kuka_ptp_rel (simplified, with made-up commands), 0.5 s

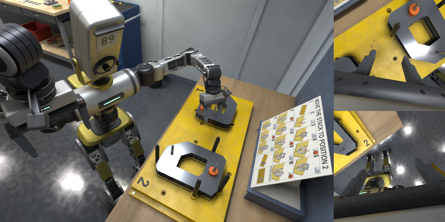R joints -13 147 50 81 146 -114 37, 332 -229 465, 0 0 -100, 0 -100 0, 110. L joints 92 88 -74 121 -84 81 9, 398 342 189, 37 -18 -91, -43 -90 0, 59. Torso joints 421. Base. Camera 675 -241 814, -50 50 -70, 68 73 4

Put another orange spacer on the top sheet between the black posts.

R: PTP_REL {A1 0.04, A2 0.11, A3 -0.05, A4 -0.22, A5 0.06, A6 -0.12, A7 -0.11}
L: PTP_REL {A1 2.28, A2 22.49, A3 -3.58, A4 0.27, A5 9.40, A6 0.76, A7 -27.51}
L: GRIP(56.2)
SET_torso({t1 -0.9})
